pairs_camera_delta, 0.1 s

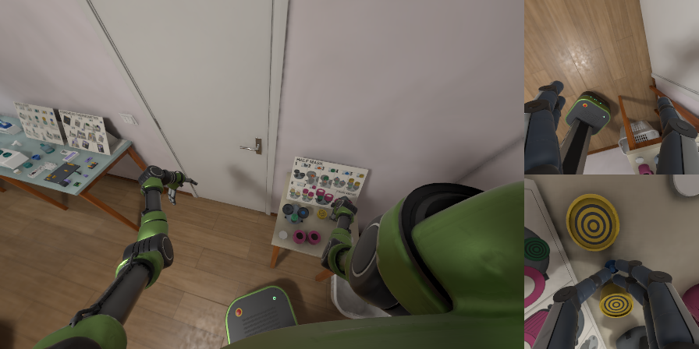R 435 256 1072, -1 62 79, -35 73 -58, 3, tips 0 -9 145, 12 13 147, -12 8 146. L -419 96 943, -1 58 81, 63 -63 46, 126, tips 0 75 145, 12 -74 147, -12 -74 147. Base. Camera 1832, 0 -62 -79

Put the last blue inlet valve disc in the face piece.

R: position x=-3 y=-27 z=-35 rotation rx=-0.1 ry=-0.4 rz=-0.4 grip=-2 thumb thumb_x=+0 thumb_y=+1 thumb_z=+0 index index_x=+0 index_y=-2 index_z=-1 middle middle_x=+0 middle_y=+1 middle_z=+0 | L: position x=+0 y=+0 z=+0 rotation rx=+0.0 ry=+0.1 rz=+0.0 | base forward=+0 left=+0 turn_left=+0.0
